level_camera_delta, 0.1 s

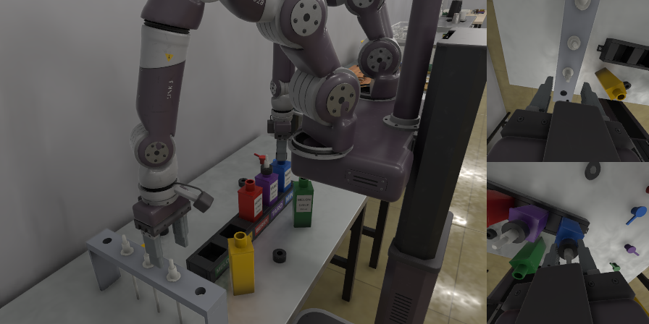R 108 513 1032, -1 100 -1, 4 1 100, 37. L -156 459 523, 0 100 1, 55 0 83, 56. Base. Camera 688, -1 46 89, 100 3 0

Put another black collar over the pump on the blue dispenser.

R500502501500555500464 L500500500 B500500500
